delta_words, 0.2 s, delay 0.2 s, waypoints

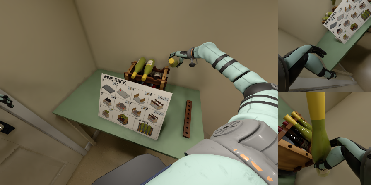R 237 366 613, -15 93 33, -71 -33 62, 51, tips 13 7 105, 20 70 105, 5 71 105. L -497 317 192, -1 100 0, -42 0 -91, 63, tips 13 -1 105, 21 -77 105, 6 -77 106. Base. Head -27 46. Camera 639, 1 73 68, 100 -1 0

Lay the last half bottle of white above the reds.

R left 24 up 4 away 7 tipaway 6 ccw 4 tipright 6 close 14t502532493i499484498m500484496 L right 0 tipaway 0 open 1t500501500i500500500m500500500 B500500501
